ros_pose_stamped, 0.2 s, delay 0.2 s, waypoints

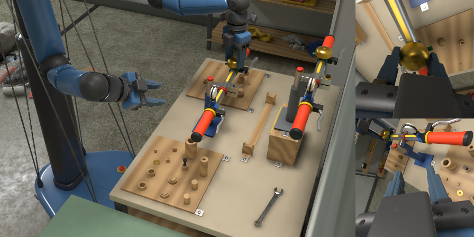R 519 -262 288, 43 75 -50, 51 -66 -55, 42. L 635 110 212, 1 0 -100, -86 52 -1, 50. Base. Camera 1016 -1218 1088, -32 70 -64, 91 40 -1
right_pose: {position: {x: 0.5190, y: -0.2618, z: 0.2879}, orientation: {x: -0.852, y: -0.154, z: -0.321, w: 0.383}}
right_gripper: {position: 0.0419}
left_pose: {position: {x: 0.6351, y: 0.1103, z: 0.2118}, orientation: {x: -0.492, y: 0.871, z: -0.002, w: 0.003}}
left_gripper: {position: 0.0505}
base: {forward: 0.0000, left: 0.0000, turn_left: 0.000}

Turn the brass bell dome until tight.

right_pose: {position: {x: 0.5187, y: -0.2618, z: 0.2880}, orientation: {x: -0.852, y: -0.154, z: -0.322, w: 0.383}}
left_pose: {position: {x: 0.6356, y: 0.1104, z: 0.2122}, orientation: {x: -0.063, y: 0.998, z: -0.002, w: 0.006}}
left_gripper: {position: 0.0466}
base: {forward: 0.0000, left: -0.0002, turn_left: 0.000}
